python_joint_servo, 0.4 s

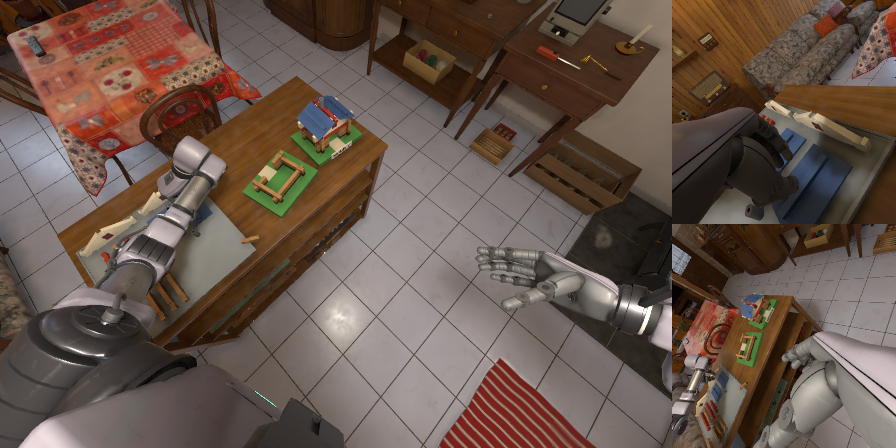R joints -35 128 120 11 36 167, 399 -174 427, -50 80 -33, 77 24 -59, 96, tips 15 -12 123, 26 105 124, 5 106 125, -16 106 122, -40 102 103. L joints 7 41 68 6 -107 126, 289 687 101, -9 9 -99, 79 -60 -13, 19, tips 15 -30 124, 22 -64 125, 5 -63 125, -11 -40 66, -27 -38 60. Torso joints 770. Base. Head 30 69. Camera 208 28 837, 31 18 -93, 50 -87 0
right.servo_j([-0.613, 2.235, 2.097, 0.200, 0.625, 2.917])
right.gripper.move(0.096)
right.move_thumb(0.015, -0.012, 0.123)
right.move_index(0.026, 0.105, 0.124)
right.move_middle(0.005, 0.106, 0.125)
right.move_ring(-0.016, 0.106, 0.122)
right.move_little(-0.040, 0.102, 0.103)
left.servo_j([0.125, 0.717, 1.180, 0.099, -1.871, 2.196])
left.gripper.move(0.019)
left.move_thumb(0.015, -0.030, 0.124)
left.move_index(0.022, -0.064, 0.125)
left.move_middle(0.005, -0.063, 0.125)
left.move_ring(-0.011, -0.040, 0.066)
left.move_little(-0.027, -0.038, 0.060)
torso.move(0.770)
base.move(0.000, 0.000, 0.000)
head.move(0.521, 1.199)

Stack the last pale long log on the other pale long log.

right.servo_j([-0.613, 2.236, 2.098, 0.202, 0.625, 2.916])
left.servo_j([-0.233, 0.947, 1.319, 0.537, -1.848, 2.511])
left.move_index(0.022, -0.064, 0.126)
left.move_middle(0.005, -0.064, 0.125)
